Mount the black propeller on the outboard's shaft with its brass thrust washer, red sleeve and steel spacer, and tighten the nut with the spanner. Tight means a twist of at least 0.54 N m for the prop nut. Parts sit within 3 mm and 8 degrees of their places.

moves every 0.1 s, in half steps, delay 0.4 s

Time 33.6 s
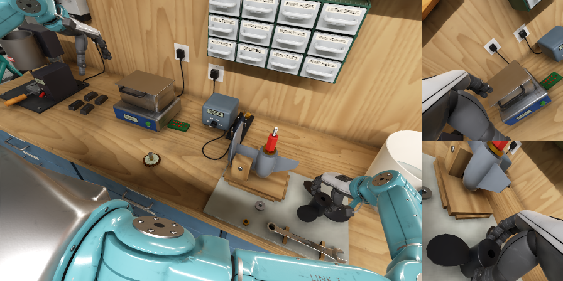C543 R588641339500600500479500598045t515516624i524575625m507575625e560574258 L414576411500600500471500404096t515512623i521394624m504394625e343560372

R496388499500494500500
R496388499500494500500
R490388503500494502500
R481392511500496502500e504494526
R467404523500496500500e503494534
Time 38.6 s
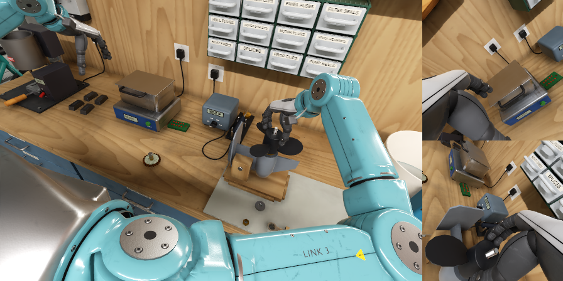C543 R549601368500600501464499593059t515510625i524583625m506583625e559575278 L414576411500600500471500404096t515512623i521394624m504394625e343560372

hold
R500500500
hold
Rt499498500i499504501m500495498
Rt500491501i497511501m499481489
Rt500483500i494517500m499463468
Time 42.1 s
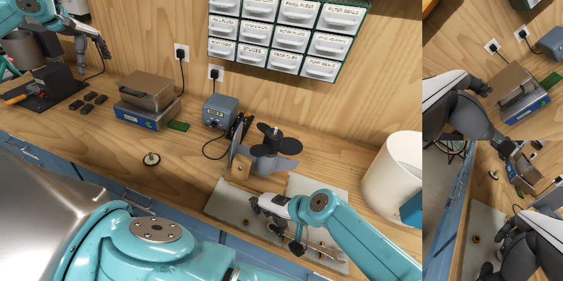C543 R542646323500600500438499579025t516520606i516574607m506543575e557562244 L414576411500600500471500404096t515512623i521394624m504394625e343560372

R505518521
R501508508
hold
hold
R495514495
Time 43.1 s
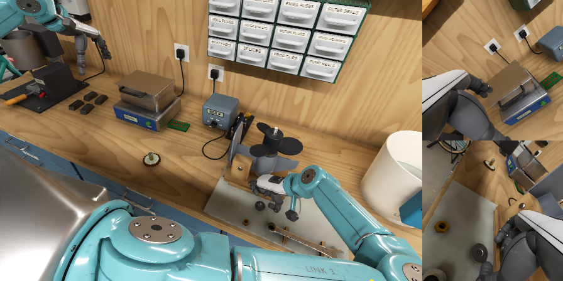C543 R545655342501600500434500575025t517519607i516574607m506544575e560577261 L414576411500600500471500404096t515512623i521394624m504394625e343560372

hold
hold
Rt500504500i500495501
hold
hold
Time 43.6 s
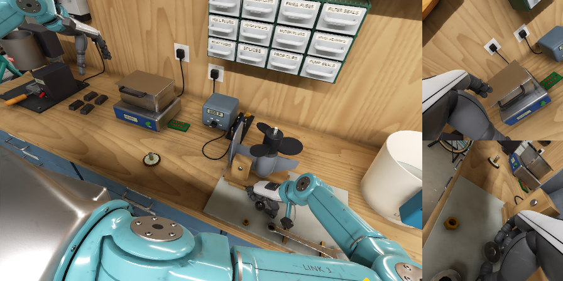C543 R544659341501600500434500575025t517519607i516574607m506544575e559578261 L414576411500600500471500404096t515512623i521394624m504394625e343560372

Ri501495500
Rt500503500i501495500
Ri501495500
R500502500t500499499i500499499
Rt500502499i500496498m500500498
Rt501505498i501494497m500500497
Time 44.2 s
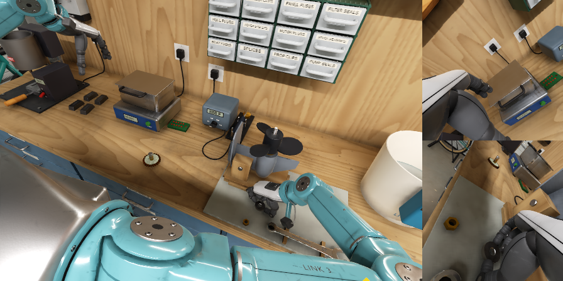C543 R544659341501600500434500575017t517524607i517568608m506544575e559578261 L414576411500600500471500404096t515512623i521394624m504394625e343560372

R500502500t501507498m500500497
R500502500t500507498i501492497m500500497
Rt500507498m500500497
Rm500500497
Rm500500497
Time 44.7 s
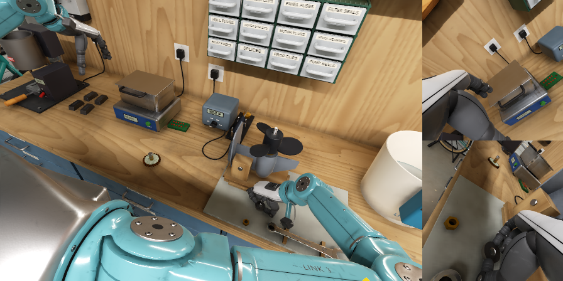C543 R544659341501600500434500575016t517524606i517567607m506544572e559578262 L414576411500600500471500404096t515512623i521394624m504394625e343560372

hold
Rm500500497
hold
Rm500500497
hold
R500488498
R499468492m500501498
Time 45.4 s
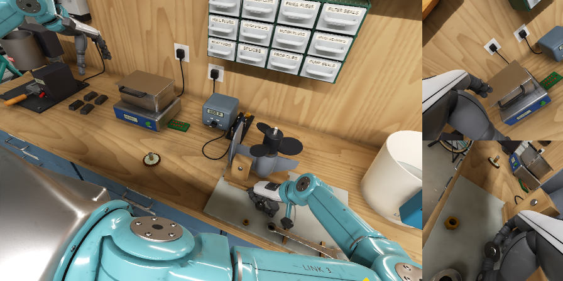C543 R544659341501600500434500575015t517525607i517567608m506544567e559578261 L414576411500600500471500404096t515512623i521394624m504394625e343560372

R496446474
R492436449500502502500
R490424445500504502500
R493408465500506500500
R494396489500506500500
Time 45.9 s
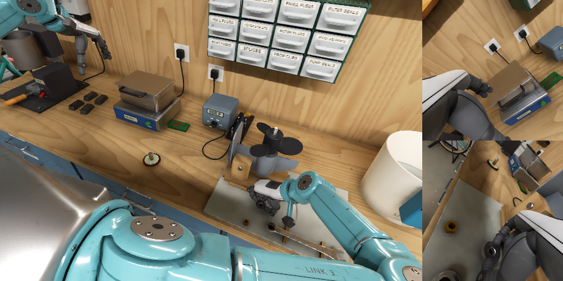C543 R544653338501600500434501575016t517525607i517567608m506545563e560574258 L414576412500600500471500404096t515512623i521394624m504394625e343560372

R497392505498506502500
R498392512498508502500
R498394514500506502500
R498394516500506500500
R501394522500506500500
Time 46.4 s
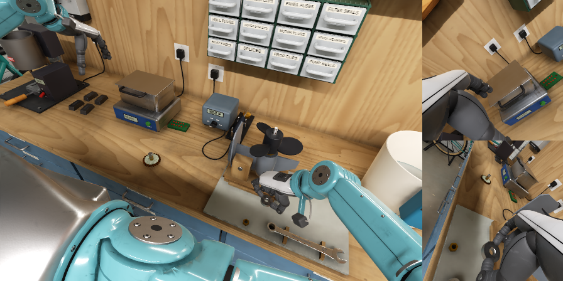C543 R542628331500600500438500579016t517525607i517567608m506545563e557561245 L413576411500600500471500404096t515512623i521394624m504394625e343560372

R506408542500506502500
R512430567500506502500
R517456588498508500500
R521484600500508500500e509540612
R521502598500506500500
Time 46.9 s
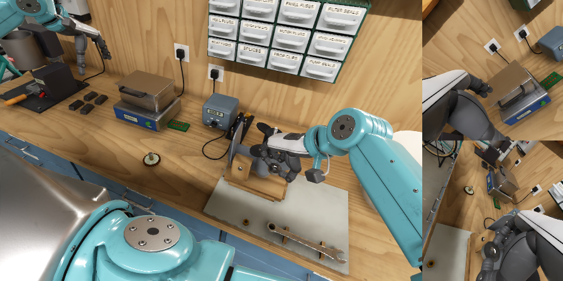C543 R542600337500600501443500582016t517525607i517567608m506545563e558562248 L413576411500600500471500404096t515512623i521394624m504394625e343560372

R519510588
R515516573
R512522551
R506520529
R504510512
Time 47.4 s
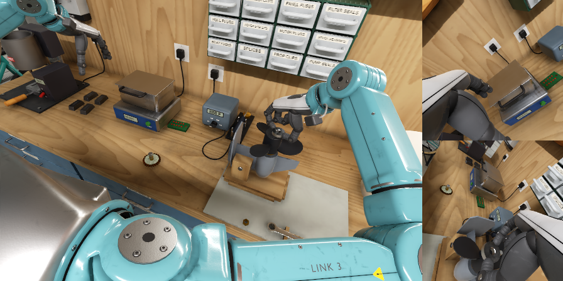C543 R547595359499600499448500585016t517525607i517567608m506545563e560571271 L414576411500600500471500404096t515512623i521394624m504394625e343560372

hold
hold
R500508500
R502514500502500498500
R502520500
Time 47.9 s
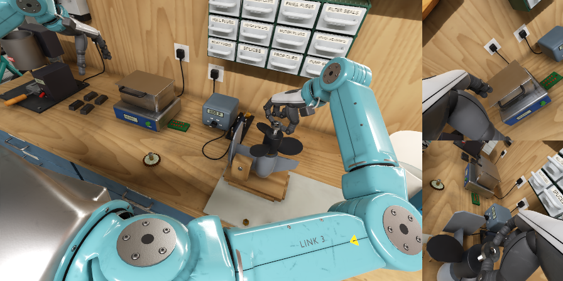C543 R549598369499600500448500585016t517525607i517567608m506545563e558574283 L414576411500600500471500404096t515512623i521394624m504394625e343560372

R500524500
R500526500
R500522500
R500512500
hold
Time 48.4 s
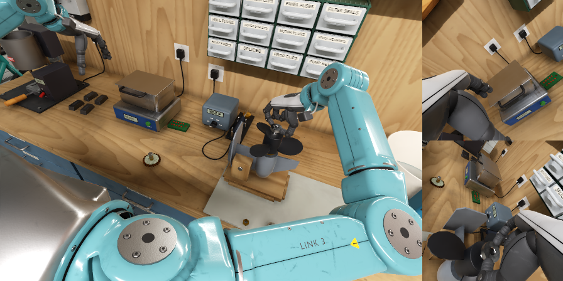C543 R549602369500600500448500585016t517525607i517567608m506545563e559575282 L414576411500600500471500404096t515512623i521394624m504394625e343560372

hold
R500502500t500505498i501494498
Rt500502499i500498499
Rt500499500i500501500
Rt500498500i500501500
Rt500497500i500502500
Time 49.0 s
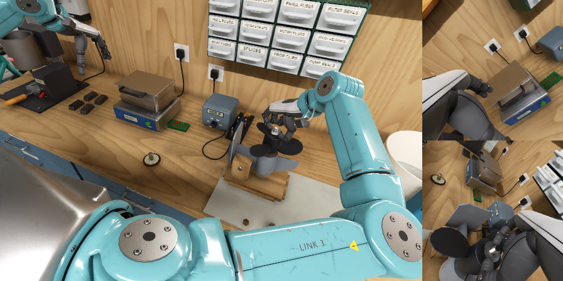C543 R549605369500600500448500585016t517525607i517567608m506545563e559576281 L414576411500600500471500404096t515512623i521394624m504394625e343560372

Rt500497500i500502500
Rt499495500i499506500m500500502
Rt499497500i499506500m500499506
Rt500499500i499505500
Ri499503500m500500506
R500496500m500500506
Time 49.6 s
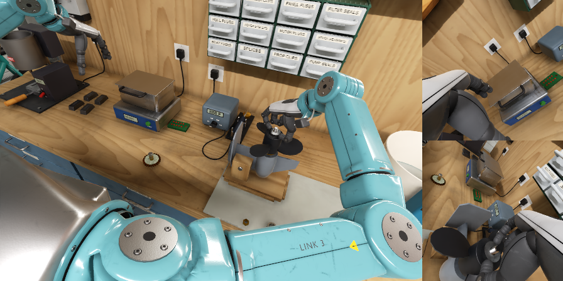C543 R549605369500600500448500585020t517522607i517569607m506545563e559576281 L414576411500600500471500404096t515512623i521394624m504394625e343560372

R500470500m500500505
R497444494i500499500
R482456464500504500500i500498500
R467486432500508500500m500500501
R458514413500508502500
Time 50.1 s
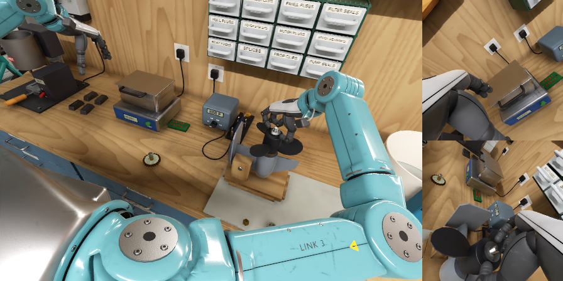C543 R549603369500600500448500585025t517520607i516576607m506544573e559575282 L414576411500600500471500404096t515512623i521394624m504394625e343560372

R456528410498508502500
R457542414498508502500
R461554419500508502500
R469570428500508502500
R479584442498510502500
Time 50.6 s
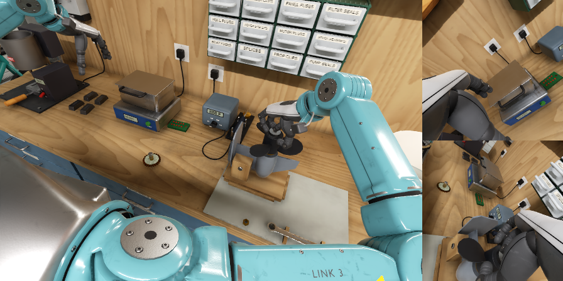C543 R541600352500600500453500588024t517520607i516574607m506544574e560570263 L414576411500600500471500404096t515512623i521394624m504394625e343560372

R490596459498508500500
R495602470500508500500
R498602474500508500500
R498600474500508500500
R499594478500506500500
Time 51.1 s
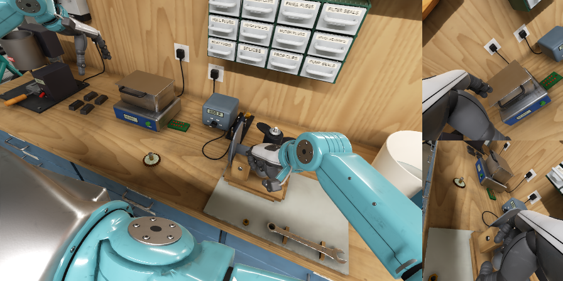C543 R534617335500600500460500592024t517520607i516574607m506544574e557560245 L413576411500600500471500404096t515512623i521394624m504394625e343560372

R497584482500504500500
R500568488500504500500
R499550494
R500528498
hold
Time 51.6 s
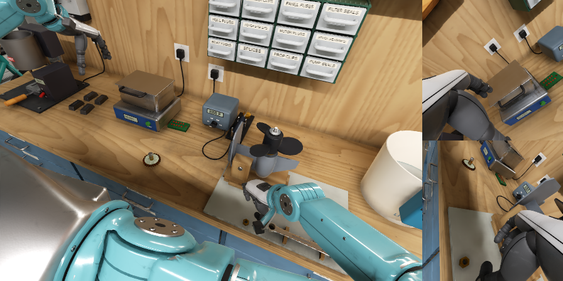C543 R533646328500600500466500594024t517520607i516574607m506544574e558562246 L414576411500600500471500404096t515512623i521394624m504394625e343560372

hold
hold
hold
hold
R502498502
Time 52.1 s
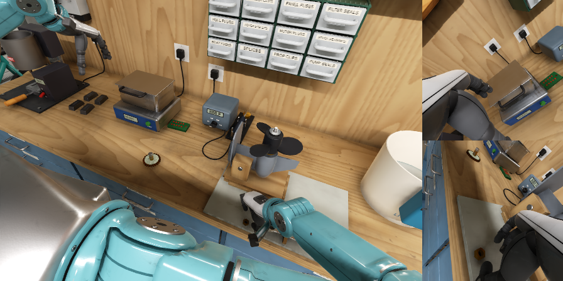C543 R533653327500600500467500594024t517520607i516574607m506544574e558565248 L414576411500600500471500404096t515512623i521394624m504394625e343560372

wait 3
R493514497t500504500i501495500
R487528496
R489530496t500503500i501495500
R493524497t500503500
R498514498
